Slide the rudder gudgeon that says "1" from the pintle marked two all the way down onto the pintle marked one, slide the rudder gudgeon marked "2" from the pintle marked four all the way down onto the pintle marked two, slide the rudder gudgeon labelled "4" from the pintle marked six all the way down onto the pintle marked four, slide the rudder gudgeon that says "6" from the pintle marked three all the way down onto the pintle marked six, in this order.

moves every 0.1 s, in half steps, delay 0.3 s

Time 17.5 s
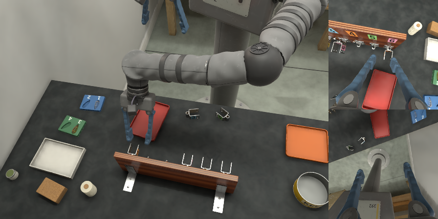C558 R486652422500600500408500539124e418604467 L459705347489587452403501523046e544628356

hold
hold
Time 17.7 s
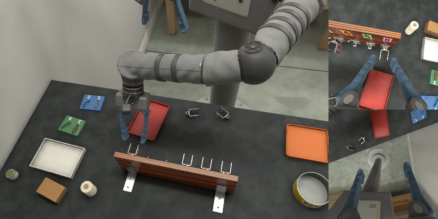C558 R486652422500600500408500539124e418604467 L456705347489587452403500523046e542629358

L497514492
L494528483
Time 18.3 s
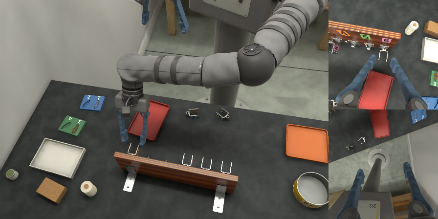C558 R486652422500600500408500539124e418605467 L455707346488587452403500524046e542631358

L497528483
hold
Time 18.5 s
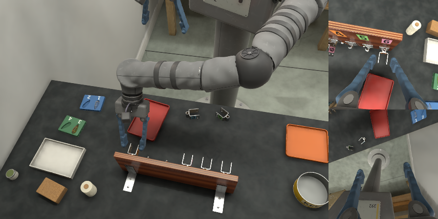C558 R486652422500600500408500539124e418605467 L454711343488587452403500524046e541633358

hold
L500502500498500501460
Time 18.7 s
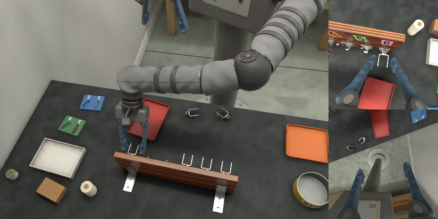C558 R486652422500600500408500539124e418605467 L454715342488587452403500524046e541636358

L500500500500500500460
L500500500500500500460
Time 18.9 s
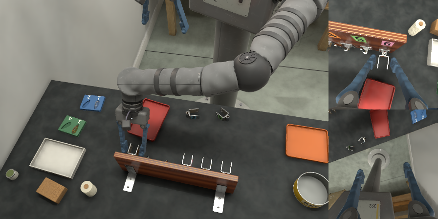C558 R486652422500600500408500539124e418605467 L454716341488587452403500524046e541637358

hold
L500500500500500500461
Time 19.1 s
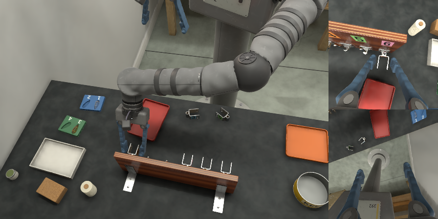C558 R486652422500600500408500539124e418605467 L454716341488587451403500524046e541637358

hold
L500498500
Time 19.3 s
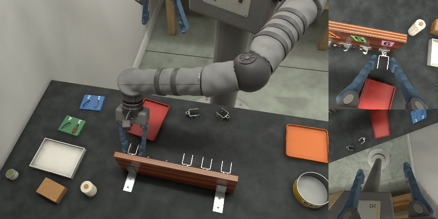C558 R486652422500600500408500539124e418605467 L454716341488587452403500524030e541637358

L500486500
L500470500
L500448500
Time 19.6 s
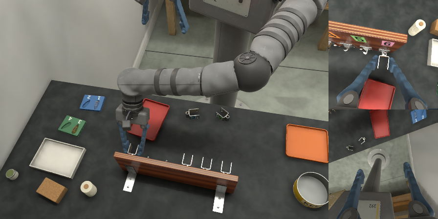C558 R486652422500600500408500539124e418605467 L454716341488587452403500524029e541637358

L500432500
L500426500
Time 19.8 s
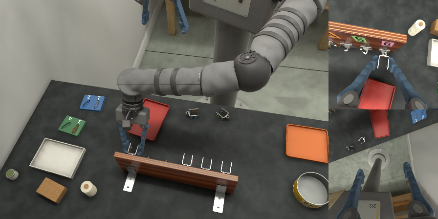C558 R486652422500600500408500539124e418605467 L454715341488587452403500524029e541637358

L503432501e508462497
L520452494
